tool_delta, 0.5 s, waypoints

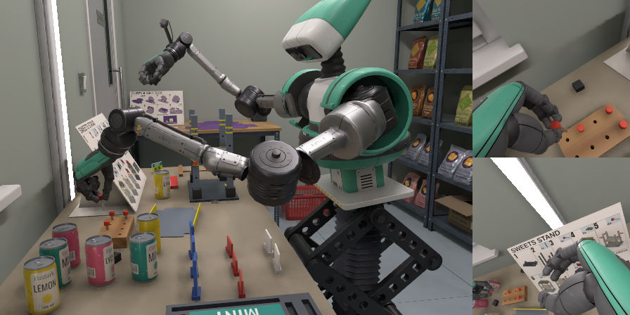R -284 13 1416, 5 49 -87, -92 37 15, 22, tips 15 29 124, 24 65 125, 7 65 125, -10 40 66, -21 39 60. L -323 279 943, 4 95 30, 100 -4 -2, 5, tips 14 -37 125, 24 -58 126, 6 -56 125, -10 -41 58, -21 -40 52. Base. Camera 1229, 0 20 98, 100 2 0

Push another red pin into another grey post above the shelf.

R549503517479455500500t499501500i500499500m500500500r500500499l500499499 L508501473494558479495t503489496i498507498m500503498r500498498l500499499 B500500500
